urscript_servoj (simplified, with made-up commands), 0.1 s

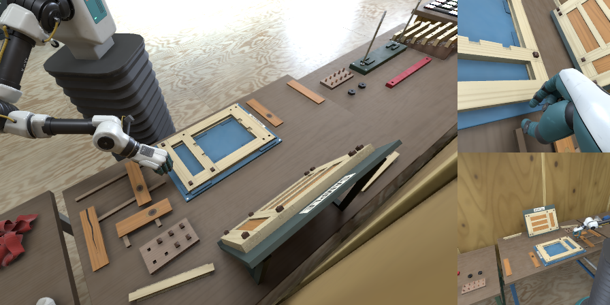R joints -29 59 114 36 -38 23, 366 -413 892, 4 1 -100, 99 11 4, 11, tips 15 29 124, 15 65 125, 6 44 74, -10 40 66, -22 39 59. Torso joints 437. Base. Camera 718 -814 1560, -16 60 -79, 98 18 -6
servoj([-0.4981, 1.0264, 1.9880, 0.6304, -0.6649, 0.4015])
rq_move(227)
set_thumb([0.015, 0.029, 0.124])
set_index([0.015, 0.065, 0.125])
set_middle([0.006, 0.044, 0.074])
set_ring([-0.010, 0.040, 0.066])
set_little([-0.022, 0.039, 0.059])
set_torso([0.437])
set_base([0.000, 0.000, 0.0000])

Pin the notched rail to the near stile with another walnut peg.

servoj([-0.4434, 1.0592, 1.8372, 0.5889, -0.6628, 0.6003])
rq_move(225)
set_thumb([0.015, 0.029, 0.125])
set_index([0.015, 0.065, 0.126])
set_little([-0.021, 0.039, 0.059])
